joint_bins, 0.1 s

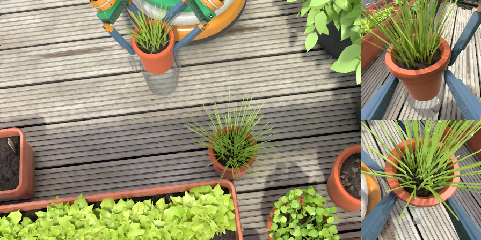R joints -19 37 8 134 59 -80 145, 298 -152 254, 34 47 -82, 84 -54 4, 80. L joints -12 6 -23 118 44 -62 129, 303 -69 256, 32 -80 -50, -93 -35 -3, 80. Torso joints 200. Camera 1012 -49 1400, -37 -1 -93, 11 99 -6

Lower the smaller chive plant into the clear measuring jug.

127 125 123 119 124 136 120 255 128 128 128 115 134 137 118 254 128
